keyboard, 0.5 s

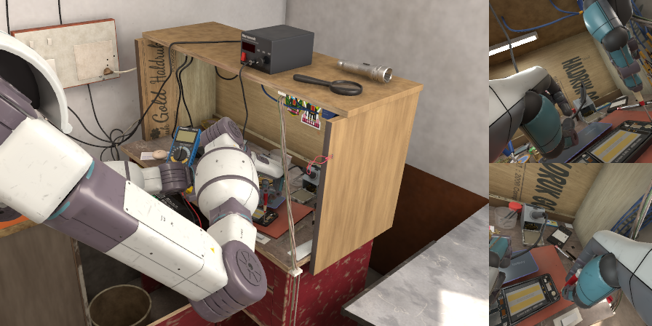R 80 736 1161, 5 99 9, 99 -6 12, 0, tips 22 44 153, 24 70 155, 9 56 79. L 44 764 1284, 73 65 21, -57 75 -34, 0, tips 24 -45 133, 27 -72 136, 9 -54 92. Base. Camera 1592, 1 47 88, 100 -3 0

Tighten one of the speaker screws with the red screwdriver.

R> a1 r4 e19
